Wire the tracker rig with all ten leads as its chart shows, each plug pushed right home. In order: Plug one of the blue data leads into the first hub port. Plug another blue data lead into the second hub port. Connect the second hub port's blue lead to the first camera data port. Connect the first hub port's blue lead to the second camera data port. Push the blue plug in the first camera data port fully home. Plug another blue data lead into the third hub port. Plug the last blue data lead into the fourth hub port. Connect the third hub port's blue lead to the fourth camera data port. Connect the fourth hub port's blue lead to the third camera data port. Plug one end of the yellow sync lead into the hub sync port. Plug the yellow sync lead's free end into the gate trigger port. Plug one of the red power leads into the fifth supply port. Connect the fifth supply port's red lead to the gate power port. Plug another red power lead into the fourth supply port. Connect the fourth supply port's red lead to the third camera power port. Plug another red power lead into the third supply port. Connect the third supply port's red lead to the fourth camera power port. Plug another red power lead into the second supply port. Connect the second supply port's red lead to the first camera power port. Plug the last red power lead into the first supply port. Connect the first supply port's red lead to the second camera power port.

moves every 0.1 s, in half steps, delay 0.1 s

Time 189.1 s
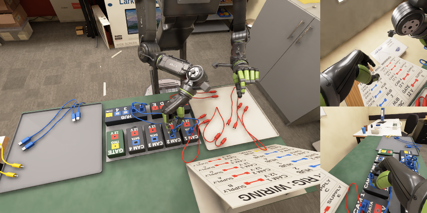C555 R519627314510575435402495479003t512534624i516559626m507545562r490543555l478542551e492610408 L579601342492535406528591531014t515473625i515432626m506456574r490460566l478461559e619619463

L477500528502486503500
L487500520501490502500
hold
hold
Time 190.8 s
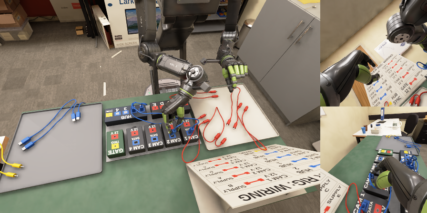C555 R520628314510576436402496480003t512534624i516559626m507545562r490543555l478542551e492610407 L574602348503535406521591535014t515473625i515432626m506456574r490460566l478461559e611622468

R498512501508502497500
R499512503
R500510504503500501500
R502508503
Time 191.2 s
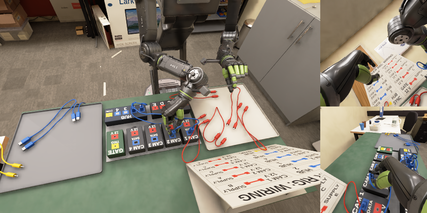C555 R520630314510579439402498481003t512534624i516559626m507545562r490543555l478542551e493610407 L574602348503535406521591535014t515473625i515432626m506456574r490460566l478461559e611622468

R499510503502500503500t504518494i503481493
R498512501t505521493i504479492
R498512501t505524491i505476490
Rt505527489i505473488
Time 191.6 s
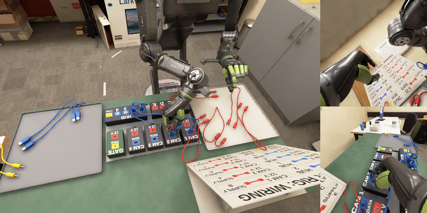C555 R520631314509579439402496480003t513534624i517558626m507545562r490543555l478542551e494609407 L575602348503535406521591535014t515473625i515432626m506456574r490460566l478461559e611622468

Rt505530488i504471486
Rt506533486i506469484
hold
Rt507537482i506465480
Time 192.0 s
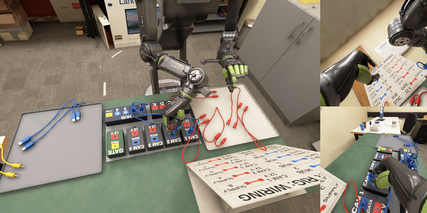C555 R520631314509579439402496480003t512534624i517557626m507545562r490543555l478542551e494609407 L575602348503535406521591535014t515473625i515432626m506456574r490460566l478461559e611622468

R498512504t508541479i507462477
R498514504t508542478i507461476
R498520504502500503500
R496524505504500507500
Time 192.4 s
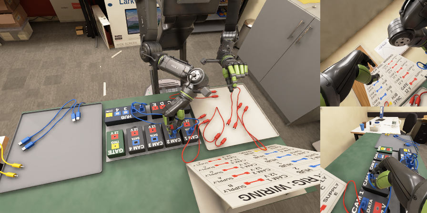C555 R520631314509579439402496481002t512534624i517557626m507545562r490543555l478542551e494609407 L575602348503535406521591535014t515473625i515432626m506456574r490460566l478461559e611622468

R496528505
R496532505506502506500
R494538506506502506500
R494542506506500506500
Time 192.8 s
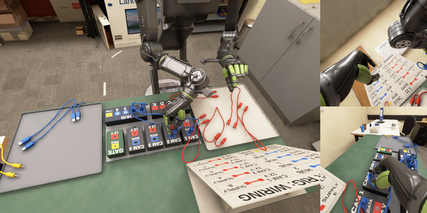C555 R520631314506579439402492481002t512534624i517558626m507545562r490543555l478542551e495609407 L575601348503535406521591535014t515473625i515432626m506456574r490460566l478461559e611622468

R497530502503500505500i507460475
R498524504503500505500
R497526502
R497528502505500504500
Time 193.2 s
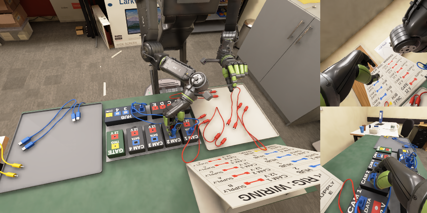C555 R520635315502579439403488481001t508536623i517558626m507545562r490543555l478542551e495609407 L575601348503535406521591535014t515473625i515432626m506456574r490460566l478461559e611622468

L498500497
hold
hold
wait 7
R498508501503500501500
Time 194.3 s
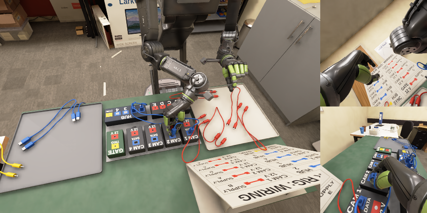C555 R520635315502579439403487481001t509536623i517558626m507545562r490543555l478542551e496609407 L574601348503535406521591535014t515473625i515432626m506456574r490460566l478461559e611622468

R499492503500500500500
R501490502
hold
hold
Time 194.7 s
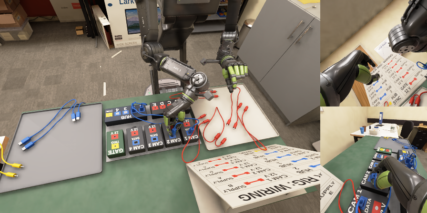C555 R520634314502579439403488481000t504537623i517557626m507545562r490543555l478542551e496610407 L574602347503536407521591535014t515473625i515432626m506456574r490460566l478461559e611622468

hold
hold
Rt523532484i506470479
R498498501t522515496i503487492
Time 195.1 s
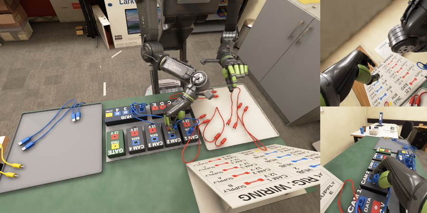C555 R520634315502579439403488481000t495554613i520537617m507546562r490543555l478542551e495610407 L574602348503535406521591535014t515473625i515432626m506456574r490460566l478461559e611622468

Rt510504501i498509508
hold
Rt507497503i497513509m500498499
Rt506496503i498512508m500498499
